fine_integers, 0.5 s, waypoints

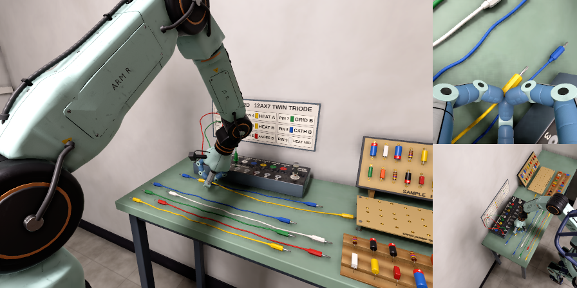R 473 166 26, -3 47 -88, 84 48 23, 2, tips 0 -11 132, 8 5 129, -5 4 133. Base. Camera -65 -344 428, 71 61 -34, 64 -76 -3
47316,16631,2636,-13517,-24761,-5997,207,0,-1069,13165,820,472,12918,-532,448,13267,0,0,0

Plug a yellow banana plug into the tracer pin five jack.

47316,16631,3636,-13507,-24750,-5984,0,0,-517,12760,341,197,12629,372,-257,12461,29,50,0
